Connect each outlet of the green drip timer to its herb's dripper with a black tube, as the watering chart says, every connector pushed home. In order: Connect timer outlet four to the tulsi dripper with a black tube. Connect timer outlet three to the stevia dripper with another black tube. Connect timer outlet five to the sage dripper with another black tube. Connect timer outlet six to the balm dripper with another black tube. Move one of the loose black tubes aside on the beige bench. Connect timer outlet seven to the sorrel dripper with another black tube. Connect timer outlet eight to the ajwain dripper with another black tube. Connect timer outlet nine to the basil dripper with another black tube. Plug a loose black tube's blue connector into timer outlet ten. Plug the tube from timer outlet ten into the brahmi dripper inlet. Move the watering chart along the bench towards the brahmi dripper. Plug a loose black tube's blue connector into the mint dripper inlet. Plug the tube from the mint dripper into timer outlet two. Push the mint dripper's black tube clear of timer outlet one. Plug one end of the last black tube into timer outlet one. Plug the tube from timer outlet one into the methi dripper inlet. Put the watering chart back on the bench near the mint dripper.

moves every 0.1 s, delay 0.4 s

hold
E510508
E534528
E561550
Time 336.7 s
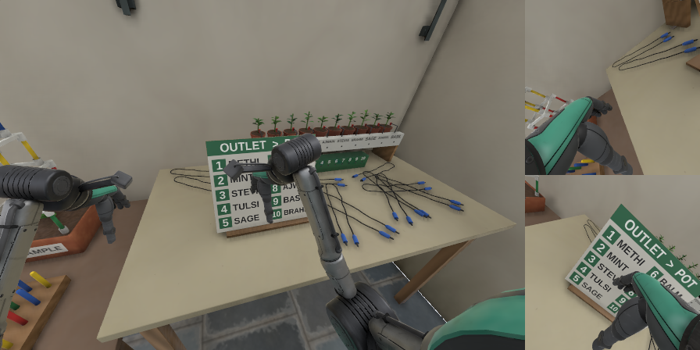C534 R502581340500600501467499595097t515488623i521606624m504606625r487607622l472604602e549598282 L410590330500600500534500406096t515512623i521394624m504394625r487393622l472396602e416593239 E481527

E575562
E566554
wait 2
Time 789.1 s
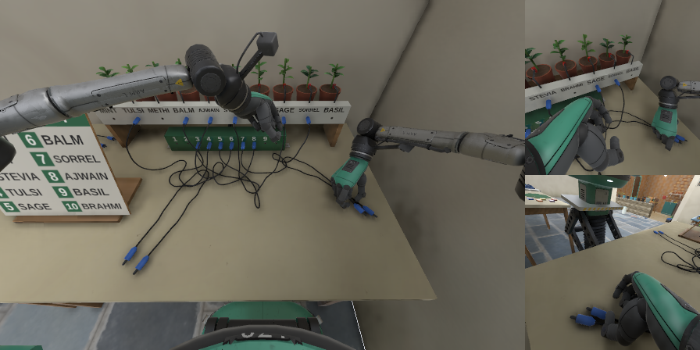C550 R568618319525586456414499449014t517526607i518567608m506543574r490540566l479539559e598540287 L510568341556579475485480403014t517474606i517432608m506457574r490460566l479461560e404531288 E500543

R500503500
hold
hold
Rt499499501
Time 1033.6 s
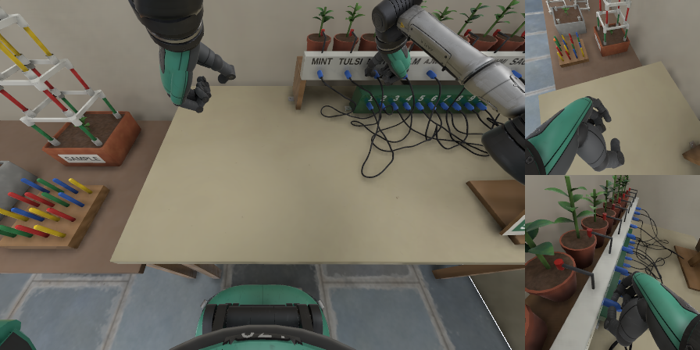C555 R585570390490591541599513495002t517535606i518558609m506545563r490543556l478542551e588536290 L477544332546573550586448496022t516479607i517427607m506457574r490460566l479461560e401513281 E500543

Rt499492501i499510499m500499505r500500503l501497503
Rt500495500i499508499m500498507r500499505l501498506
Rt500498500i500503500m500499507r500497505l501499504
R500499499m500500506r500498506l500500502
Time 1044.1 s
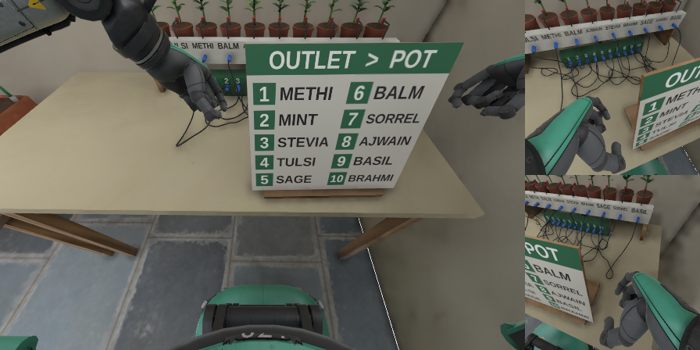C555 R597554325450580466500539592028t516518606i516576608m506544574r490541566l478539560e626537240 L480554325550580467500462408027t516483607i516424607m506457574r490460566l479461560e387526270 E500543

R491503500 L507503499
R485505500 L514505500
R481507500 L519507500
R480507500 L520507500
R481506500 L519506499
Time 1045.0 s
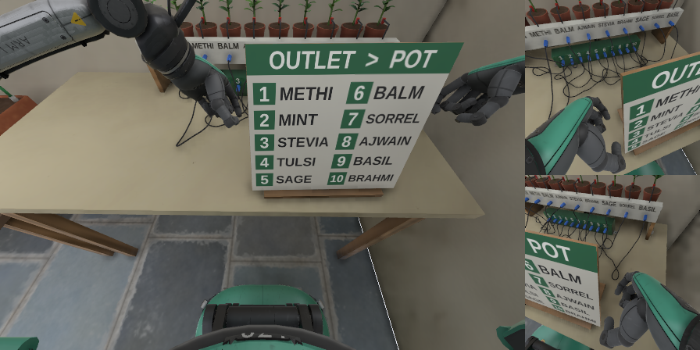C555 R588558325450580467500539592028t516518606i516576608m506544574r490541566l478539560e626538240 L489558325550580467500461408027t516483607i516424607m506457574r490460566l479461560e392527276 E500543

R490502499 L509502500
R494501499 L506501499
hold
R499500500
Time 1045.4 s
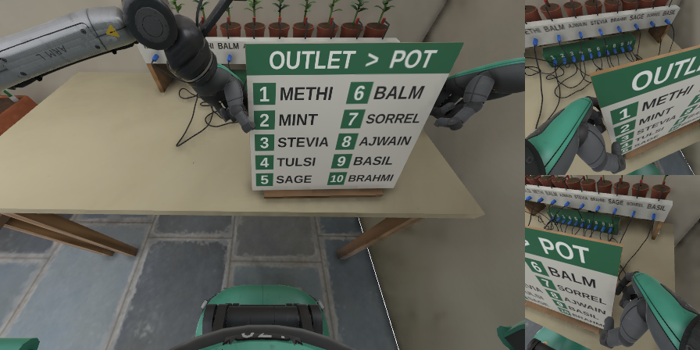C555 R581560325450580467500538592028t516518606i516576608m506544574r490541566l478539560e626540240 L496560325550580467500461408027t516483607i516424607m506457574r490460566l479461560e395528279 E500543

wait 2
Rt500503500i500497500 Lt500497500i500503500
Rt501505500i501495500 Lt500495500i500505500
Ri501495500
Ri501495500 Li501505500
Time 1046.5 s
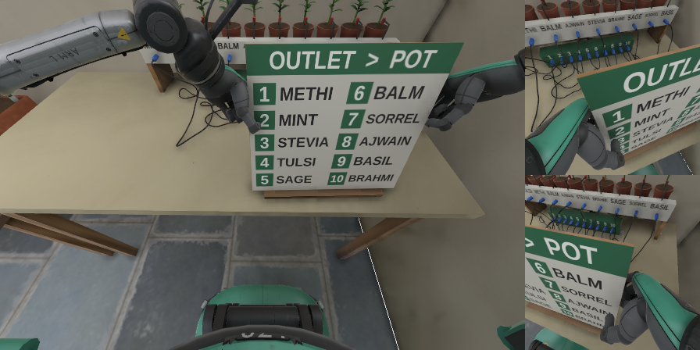C555 R579561325450580467500538592020t517522606i517571608m506543574r490541566l478539560e626541241 L498561325550580467500461408020t516478607i517429607m506456574r490460566l479461560e397528281 E500543

Ri501495500 Li501505500
Ri500495500 Li501505500
Ri500495500 Li501505500
Ri500495500 L501500500500500501500i500505500
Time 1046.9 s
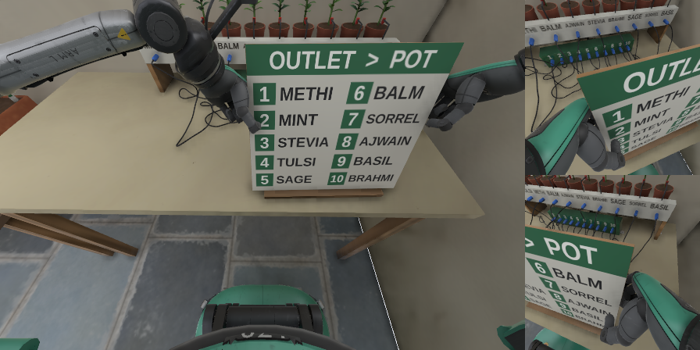C555 R579561325450580467500538592019t516520606i517565608m506543574r490541566l478539560e626541241 L498561325550580467500461408019t517480606i517435608m506456574r490460566l479461560e397528281 E500543

Ri500495500 Li500505500
Rt500502500i500498499 Li500505500
Rt501510498i502492495m500500498r500500498l501501498 L500499499i501505500
Rt502518495i503485489m500500497r500500497l501500497 Lt500496499i500502498
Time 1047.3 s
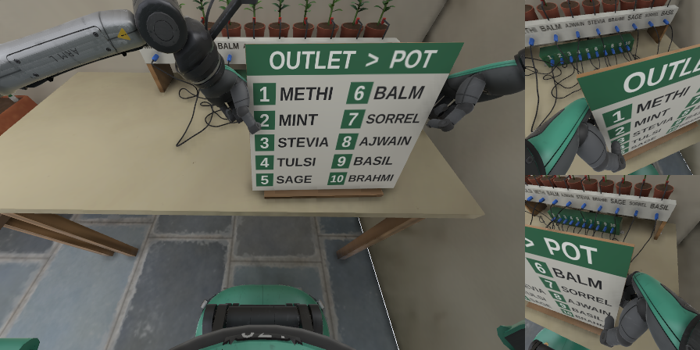C555 R579561325450580467500538592017t516519606i518559608m506543574r490541566l478539560e626541241 L498561325550580467500461408017t516481607i519441608m506456574r490460566l479461560e397528281 E500543

Rt502522492i504481485m500500497l501500497 Lt501488497i502508494m500500498r500500498l500500498
Rt502515494i503486490m500500497r500500497l501500497 Lt502480494i503514489m500500497r500500497
Rt502518492i503483490m500500497r500500497 Lt503477492i504517488m500500497r500500497l501500497
Rt503518491m500500497l501500498 Lt502482493i503515491m500500497r500500497l501499497
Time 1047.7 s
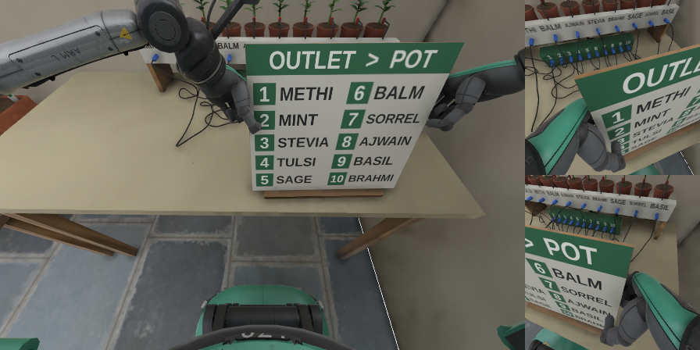C555 R579561325450580467500538592013t516522606i519556608m506543573r490541565l479539559e626541241 L498561325550580466500461408015t516481607i519447608m506456574r490460566l479461560e398528281 E500543

Rt503519489i504480486m500500497r500500497l500500498 Lt503479490i504518487m500500497r500500497
Ri505480484m500500497l500500498 Li505519484m500500497r500500497l500500498
Rm500500497r500501497l500500498 Lt503481487i505520482m500500497r500500497l500500498
Lm500500497l500500498
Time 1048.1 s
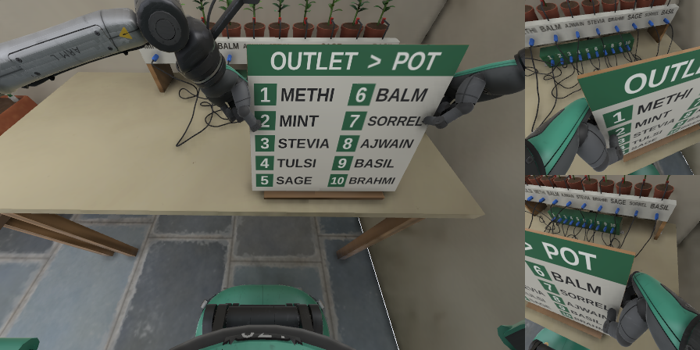C555 R579561325450580467500538592000t517532605i520550605m506543569r490540561l479539556e626541241 L498560325550580467500461408001t517470605i520452604m506456572r490460563l479461557e398528281 E500543

Rm500501498r500501498l500501499 Lm500500497r500499497l500499498
hold
hold
R499501500m500501499r499501499l500501499 L501502500i505520482m500500497r500499499l500499498
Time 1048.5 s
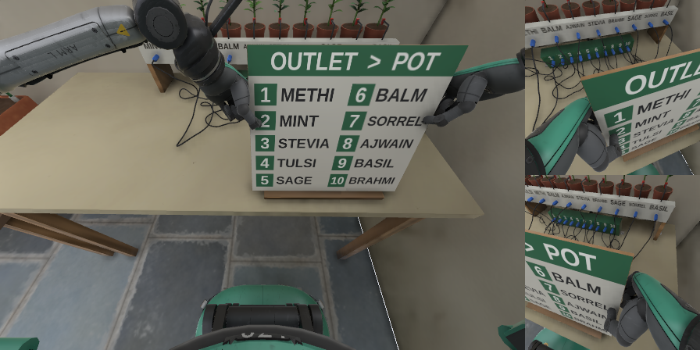C555 R580560325450580467500538593000t517534607i520550607m506544566r490540559l479539553e626541241 L498560325550580467500462408000t517468608i520451607m506455570r490460560l479460554e398528281 E500543

R499498500 L501499500
R499493499 L501494500
R499488499 L501489500i505521481m500500498r499499499
R499483499i505479482r500501499l500501500 L501484499
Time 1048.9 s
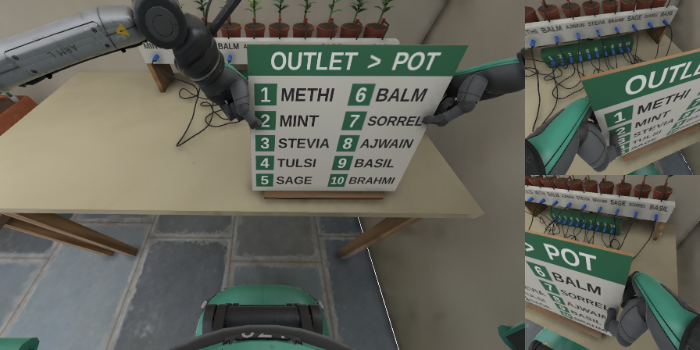C555 R580560325450580467500538593000t517534607i519550607m506545564r490541557l479540552e626541241 L498560325550580467500462408000t517467608i520451607m506454569r490459557l479459552e397528281 E500543

R499484498500499500500 L501484498
R499487499 L501487499
R498491500 L501491500
hold
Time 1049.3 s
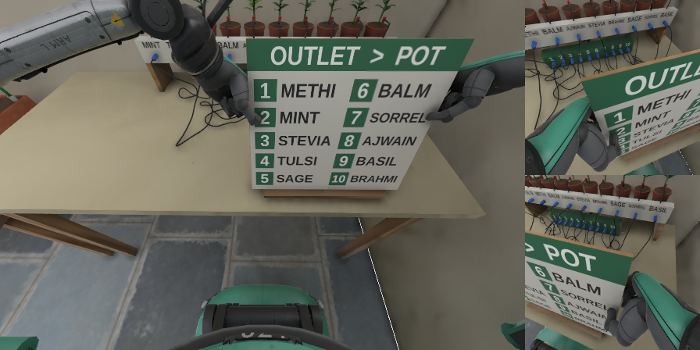C555 R579557325450580467500539592000t517534607i519550608m507545563r490542556l478541551e625541242 L497557325550580466500461408000t517467608i520451608m506453567r490458556l478458551e397527281 E500543

L501497499
hold
hold
hold
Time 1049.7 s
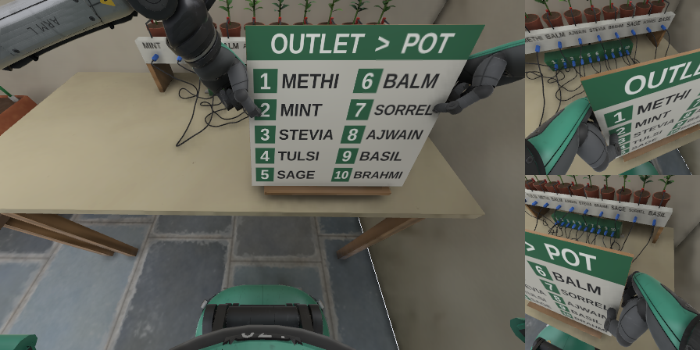C555 R579553325450580466500539592000t517534608i520550608m506545563r490543556l478542551e625541244 L497553325550580466500461408001t517467608i520451608m506452567r490458556l478458551e398525281 E500543

B500504500
B500510500
R497497499 B500517500
B500524500
B501532500
B501539500
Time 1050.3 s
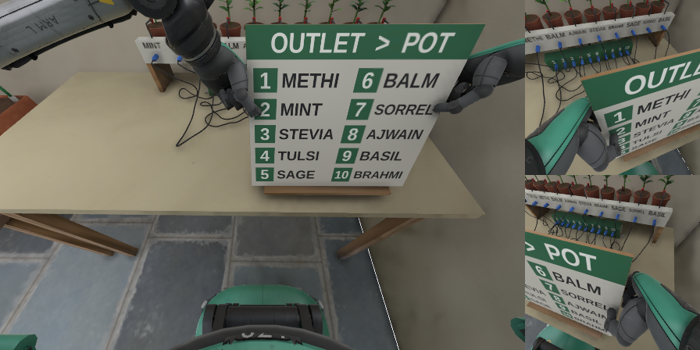C555 R579553325450580466500539592000t517534608i520550608m506545563r490543556l478542551e624541244 L497553325550580466500461408001t517467608i520451608m506452567r490458556l478458551e397525281 E500543

B501545501
B501550501
B501555500
B500560500
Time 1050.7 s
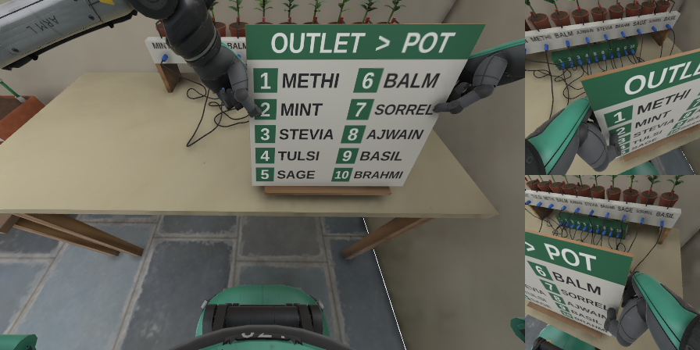C555 R579553325450580466500539592000t517534608i520550608m506545563r490543556l478542551e624541244 L497553325550580466500461408001t517467608i520451608m506452567r490458556l478458551e397525282 E500543

B501564501
B501567501
B501570500
B501572500
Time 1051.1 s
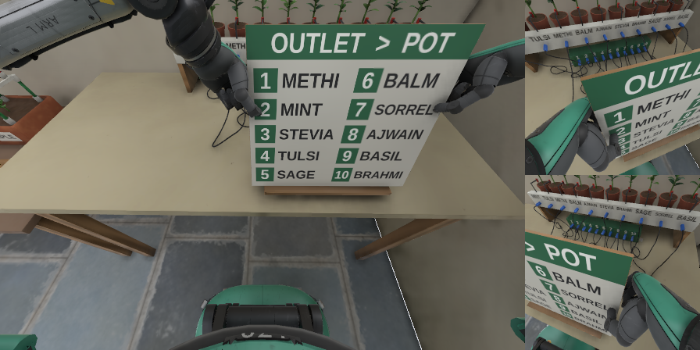C555 R580553325450580466500539592000t517534608i520550608m507545563r490543556l478542551e624541244 L497553325550580466500461408001t517467608i520451608m506452567r490458556l478458551e398525281 E500543

Lt502482486i506521479r500499500 B501572500
B501572501
Rt502517487i505479481 B501571501
B501570500
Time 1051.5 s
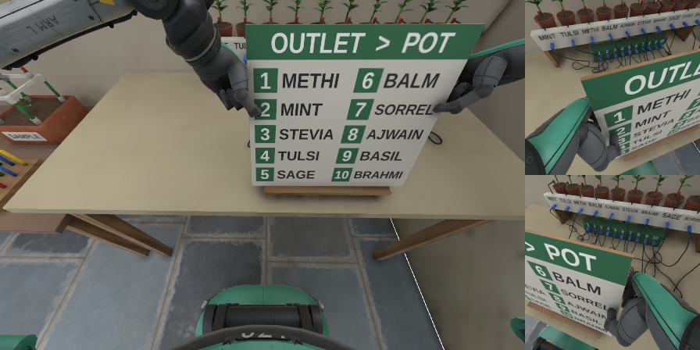C555 R580553325450580466500539592000t517534608i520550608m506545563r490543556l478542551e625541244 L498553325550580466500461408001t517467608i520451608m506452567r490458556l478458551e398525281 E500543

B501568500
B501565501
B501560501
B501556500
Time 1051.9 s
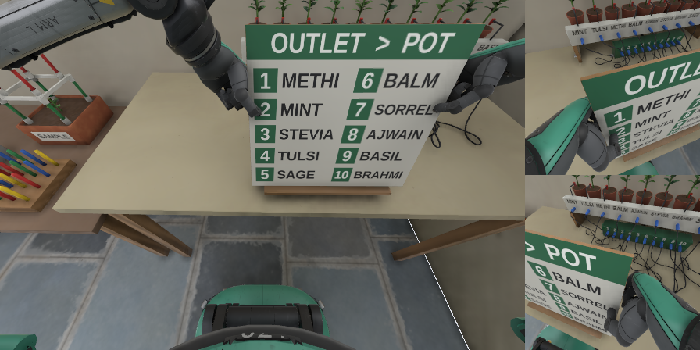C555 R580553325450580466500539592000t517534608i520550608m506545563r490543556l478542551e625541244 L498553325550580466500461408001t517467608i520451608m506452567r490457556l478458551e398525281 E500543

B501551500
B501545500
B501539500
B500533500
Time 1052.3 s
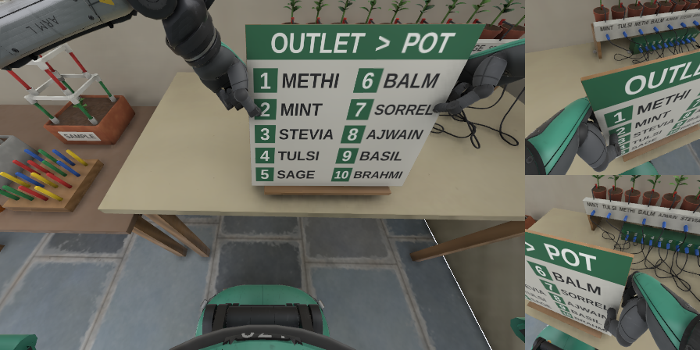C555 R580553325450580466500539592000t517534608i520550608m507545563r490543556l478542551e625541244 L498553325550580466500461408001t517467608i520451608m506452567r490457556l478458551e399525281 E500543

B500526501
B500519501
B500511500
hold
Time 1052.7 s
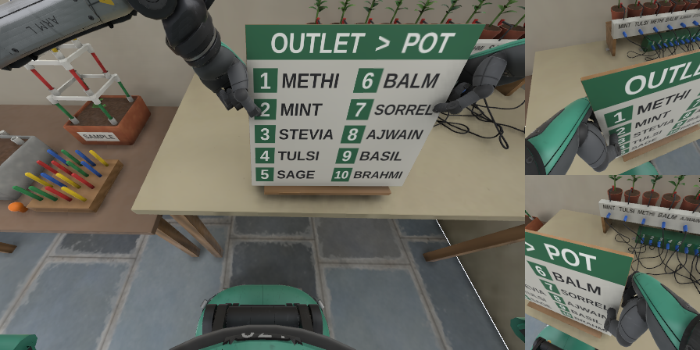C555 R580553325450580466500539592000t517534608i520550608m506545563r490543556l478542551e625541244 L498553325550580466500461408001t517467608i520451608m506452567r490457556l478458551e399525281 E500543

hold
hold
hold
hold
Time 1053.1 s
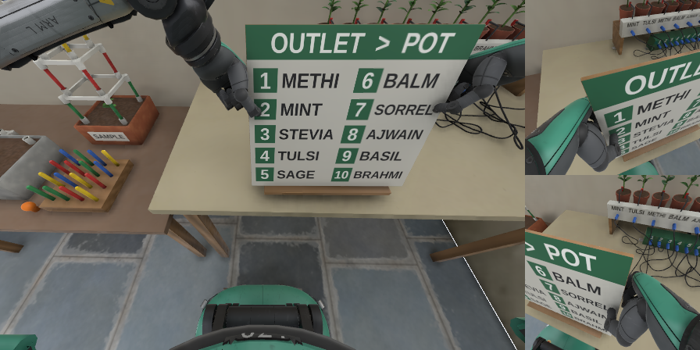C555 R580553325450580466500539592000t517534608i520550608m507545563r490543556l478542551e626541244 L498553325550580466500461408001t517467608i520451608m506452567r490457556l478458551e399525281 E500543

R498497504 L500497505
R499497511 L501497512
R499497523 L501498524500501500500
R498498532501501500500 L500499533
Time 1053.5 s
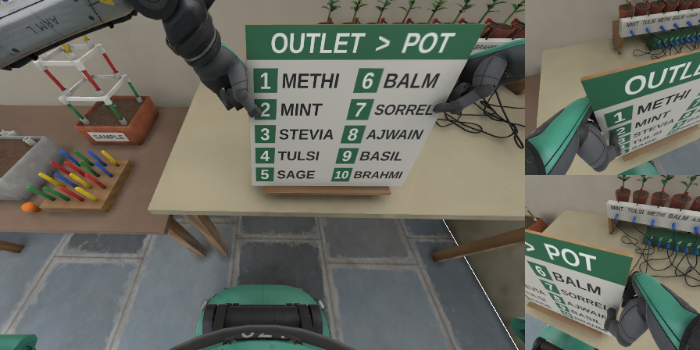C555 R579553325450580466500539592000t517534608i520550608m506545563r490543556l478542551e625541244 L498553325550580466500461408001t517467608i520451608m506452567r490457556l478458551e398525281 E500543

R497497536 L499498539501501500500
R496496537501501499500 L500498539501501500500
R497496535 L500498537
R497498532501501500500 L500499534
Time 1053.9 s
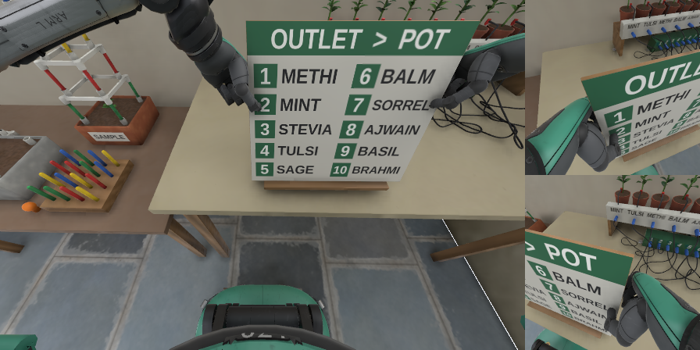C555 R579553330450580466500539592000t517534608i520550608m506545563r490543556l478542551e622544251 L497553330550580466500461408001t517467608i520451608m506452567r490457556l478458551e400526283 E500543

R497500529 L501500530501501500500
R497501526501501500500 L501501526
R497502521 L501503522t501483486m500501498
R497504517 L501505518
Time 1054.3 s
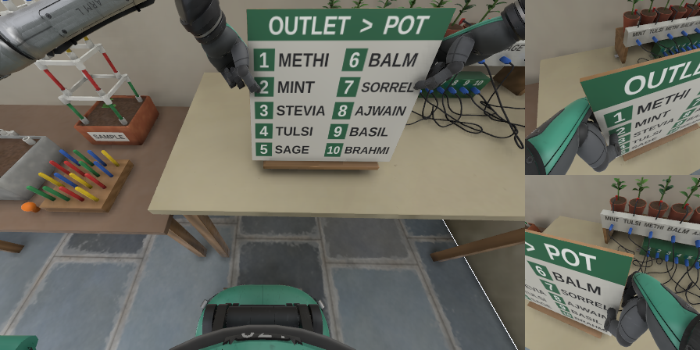C555 R579553345450580467501539592000t517534608i520550608m506545563r490543556l478542551e614546265 L497553346549580465498461408000t517467608i520451608m506452566r490457556l478458551e407526288 E500543

R497505513 L501506514
R498506510i505479480 L502507510
R498508506 L502508505
R498509502 L502509501
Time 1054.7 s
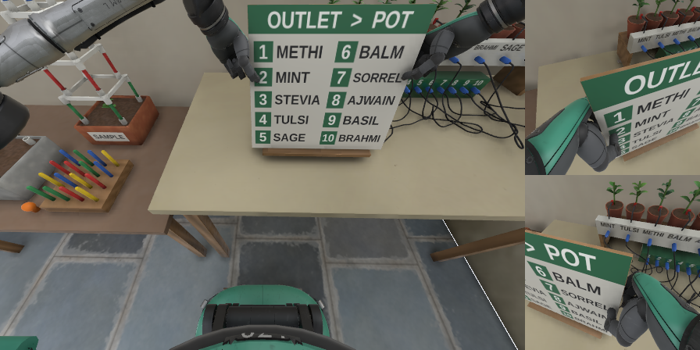C555 R578555356449580468502539592000t517534608i520550608m506545563r490543556l478542551e608544273 L496555358549580465497461408000t517467608i520451608m506452566r490457556l478458551e414527291 E500543

R498507500500501500500 L501507499
R497503499 L501505498
L501506498
R497502500
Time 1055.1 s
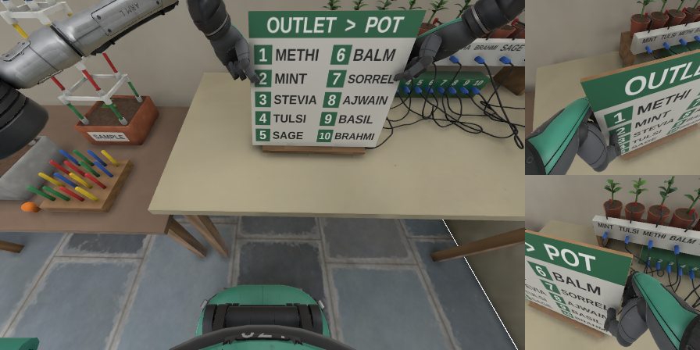C555 R578558360449580468502538592000t517534608i520550608m506545563r490543556l478542551e606544276 L496559363549580465497461408001t517467608i520451608m506452566r490457556l478458551e417528293 E500543

hold
hold
R500500500 L500500500500500500500
hold
R499500500
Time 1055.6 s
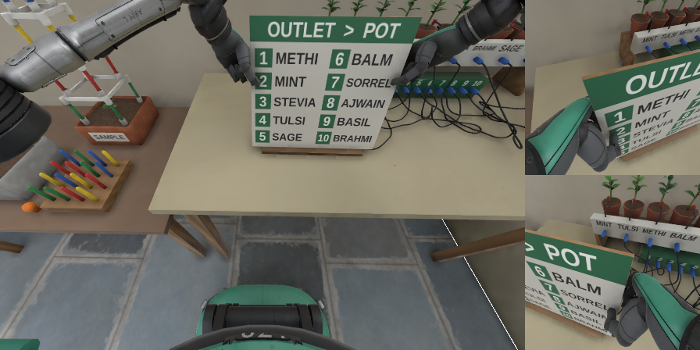C555 R578560361449580469503538592000t517534607i520550607m506545563r490543556l478542551e606545276 L497559364550580466497462408001t517467608i520451607m506452565r490457556l478458551e417529293 E500543

L499500500
R500500500 L500500500500500500500
hold
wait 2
Rt501512492i503484487 Lt500487491i504516486
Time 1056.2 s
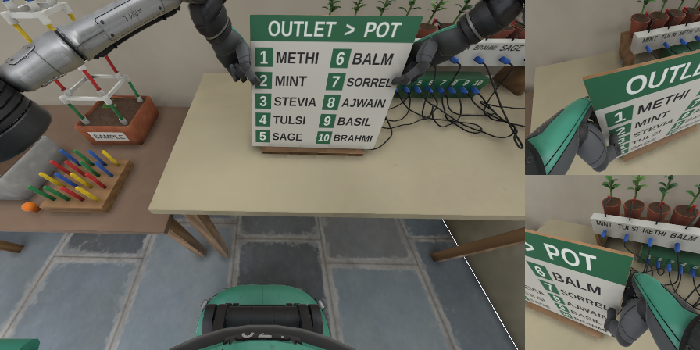C555 R578560361449580468503538592000t517534607i520550607m506545563r490543556l478542551e606545276 L497559363550579465497462408001t517467608i520451607m506452565r490457556l478458551e417529293 E500543

Rt500504498i501495497 Lt500496498i501505497
Rt500499500i500501500 Lt500501500i500499500m500500501
Rt500498500 Lt500502500m500500501
Rt500498500i499502501 Lt500502499i500498500m500499500
Rt500497500i499503501 Lt500503500i499497501m500500499
Rt500494499i499508500m500499502r500499502l500500501 Lt500505499i499492501m500501501r500501502l500501501
Rt500489498i498515499m500499505r500498504l501498503 Lt500510498i498485500m500501503l500501504
Rt500488500i498518500m500500506r500499503l501498506 Lt499512500i498481500m500504506r500502506l501502506
Rt499489502i498517500m500500506r500499506l501499503 Lt498512502i497482499m500502504r500501504
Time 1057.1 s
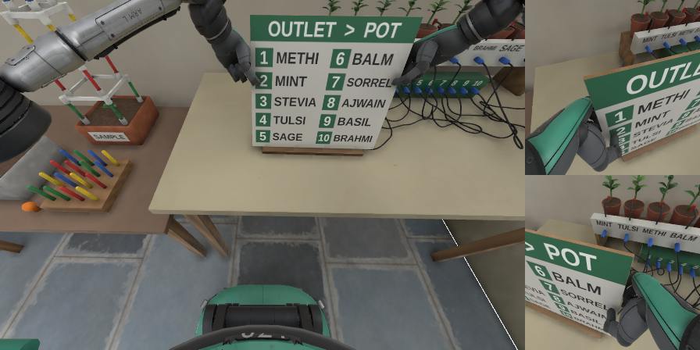C555 R578560361449580468503538592002t517532608i520552608m506545563r490543556l478542551e606545276 L497559363550579465497462408003t517469608i520450607m506452566r490457556l478458551e417529293 E500543

Rt499494501m500500506l500500502 Lt499507502m500501503l500500502
Rt499499499m500499505r500500504l500500502 Lt499502499m500500503r500500502l500500502
Rr500500502 Lt500498498i500498500m500501504r500500502
Rt500501499r500500502 Lt501497498r500500502
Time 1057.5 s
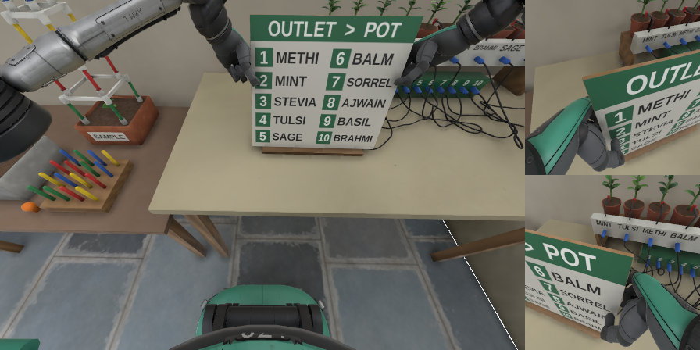C555 R578560361449580468503539592019t517521606i518566608m507544567r490541559l478540554e606545276 L497559363550579465497462408019t517479607i518435608m506454568r490458559l478460554e417529293 E500543

Rl501500502 Lt501498499r500500502l501500502
Rr500500502 Lr500500502
hold
Rl500499501 L498501499r500501501
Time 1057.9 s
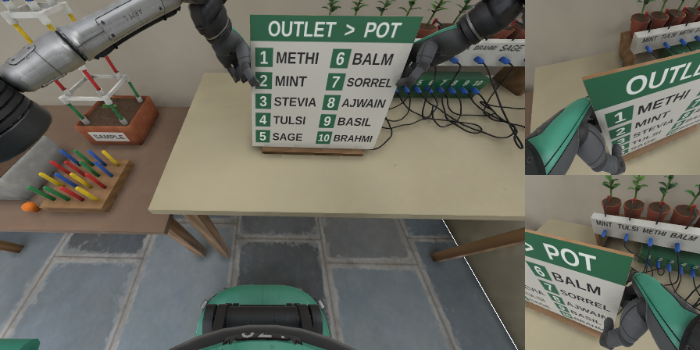C555 R578560361449580468503539592029t516517607i516576608m506544574r490541564l478540557e606545276 L497559363550579465497462408030t515485607i516424607m506455573r490459563l478461558e417529293 E500543

R502499499 L494502498500500501500
R509496499 L488499499
R516493499 L483495500
R521491499 L479491501
R523490499 L477490501
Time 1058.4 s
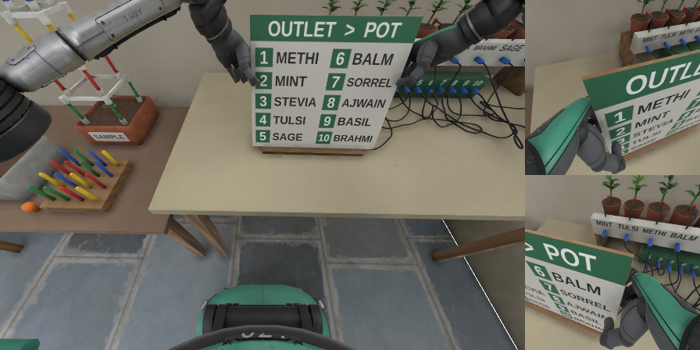C555 R578560361449580468503539592028t516517607i516576608m506544574r490541566l479540559e606545276 L497560363550579465497462408028t516483607i516424608m506456574r490459565l479461559e417529293 E500543

R525490499 L475490501
R525491499 L475490500
R520493499 L480492500
R512495499501500499500 L487495500
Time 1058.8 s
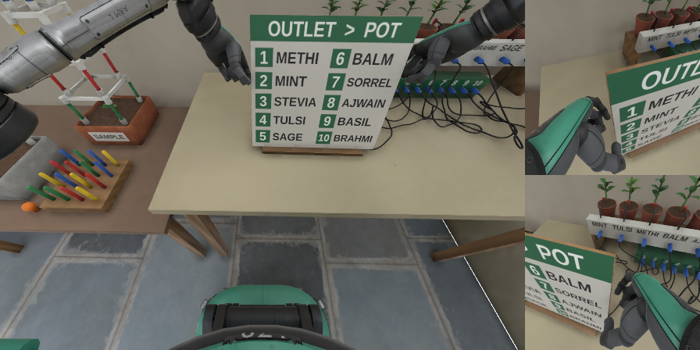C555 R584558361449580468503539592028t516517607i516576608m506544574r490541566l478539560e607543276 L490558363549580465497462408028t516483607i516424608m506456574r490460566l479461559e413529291 E500543

R505497499 L495498500
R502499500
L500500500
hold
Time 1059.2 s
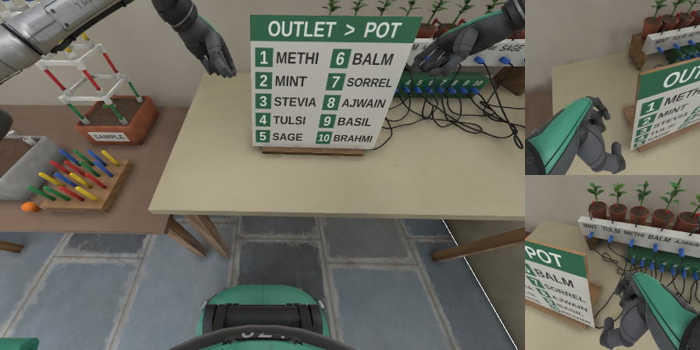C555 R594554360449580468503539592028t516517607i516576608m506544574r490541566l478539560e607539276 L480554364549580466497462408028t516483607i516424608m506456574r490460566l479461559e408528289 E500543

R500498499 L499498499
R501493495 L498493496
R503486489 L496485492
R505476480502500499500 L494474485
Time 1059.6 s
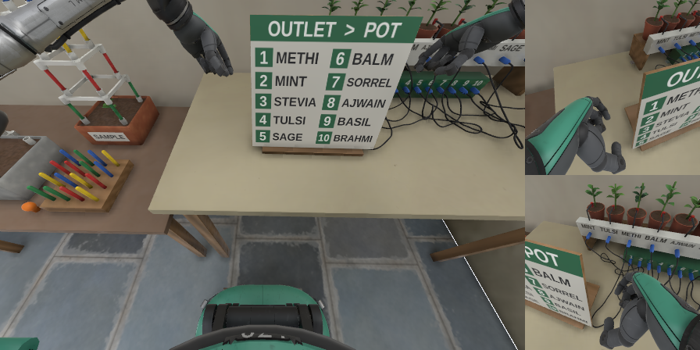C555 R596554360449580469503538592028t516517607i516576608m506544574r490541566l478539560e607538276 L479554364549580465497462408028t516483607i516424608m506456574r490460566l479461559e408527288 E500543

R506468473503501499500 L492465477
R506465467504501499500 L490463471501501500500
R506467464504501500500 L491466466500501499500
R505470462505501501500 L492468463
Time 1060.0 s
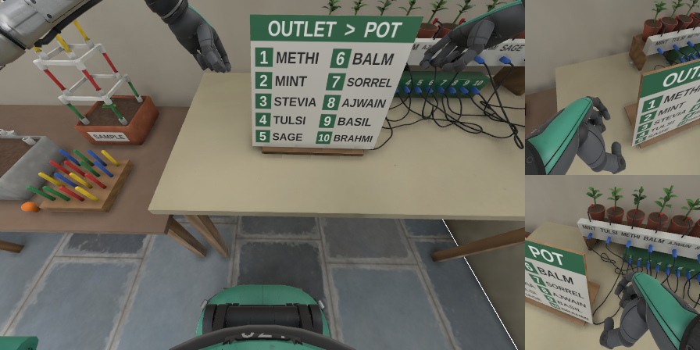C555 R596550357449581469503538593028t516517607i516576608m506544574r490541566l478539560e608538275 L478550361549580465497462408028t516483607i516424608m506456574r490460566l479461559e407526287 E500543

R505472461505501502500 L493471461500501499500
R505473461505500502500e516496469 L494473459
R505473461504500502500e513495470 L494474459
R505472463503500503500 L493474461
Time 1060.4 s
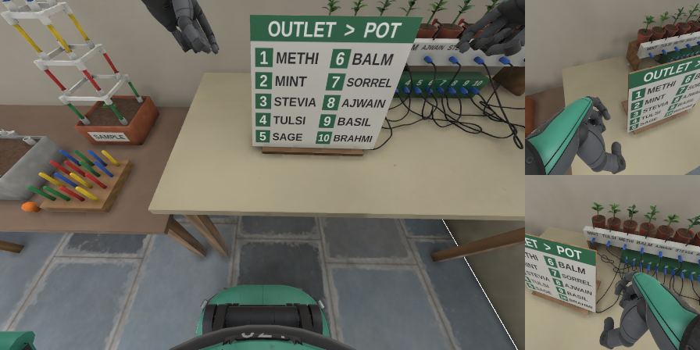C555 R599536344450583475506531595028t516517607i516576608m506544574r490541566l478539560e616537266 L474535349550580466497462407028t516483607i516424608m506456574r490460566l479461559e400522283 E500543

R505472466502500503500 L493474465500501499500
R505478475501499502500 L495479474
R504485485501499502500 L496486484
R502493494 L498493493
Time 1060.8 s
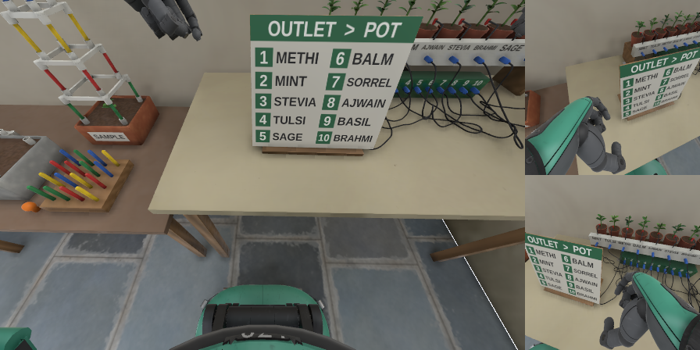C555 R601525329448584483507524597028t516517607i516576608m506544574r490541566l478539560e623535252 L472524332550580467496464407028t516483607i516424608m506456574r490460566l479461559e392520275 E500543

hold
L500500500499500500500
L500500500
hold
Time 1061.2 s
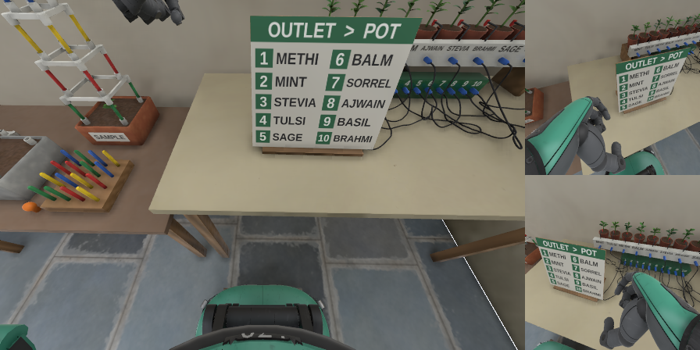C555 R603517320445582484505522597028t516517607i516576608m506544574r490541566l478539560e626532245 L470517323551580467495464407028t516483607i516424608m506456574r490460566l479461559e388517271 E500543

hold
hold
hold
hold
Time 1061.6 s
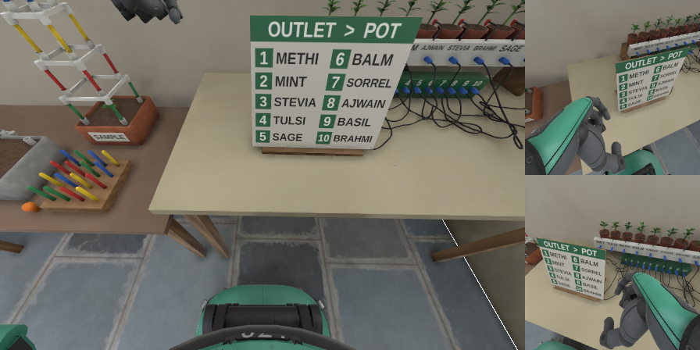C555 R603517320445582484505522597028t516517607i516576608m506544574r490541566l478539560e626531244 L470517322551579466495463407028t516483607i516424608m506456574r490460566l479461559e388517271 E500543

hold
hold
hold
hold
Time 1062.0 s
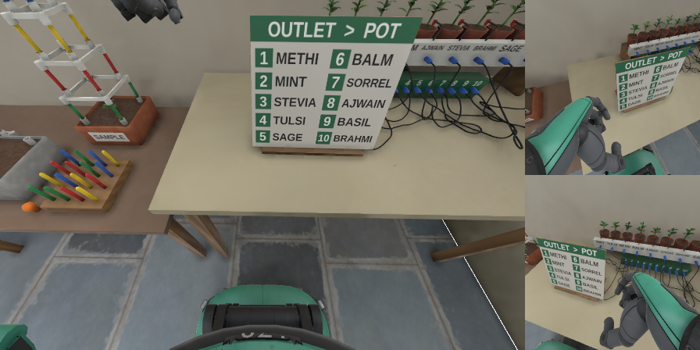C555 R603517320445582484505522597028t516517607i516576608m506544574r490541566l478539560e626531244 L470517322551579466495463407028t516483607i516424608m506456574r490460566l479461559e388517271 E500543

hold
hold
hold
hold
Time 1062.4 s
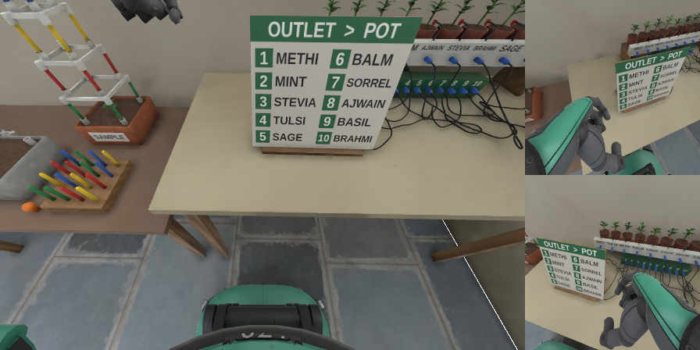C555 R603517320445582484505522597028t516517607i516576608m506544574r490541566l478539560e626531244 L470517322551579466495463407028t516483607i516424608m506456574r490460566l479461559e388517271 E500543

done
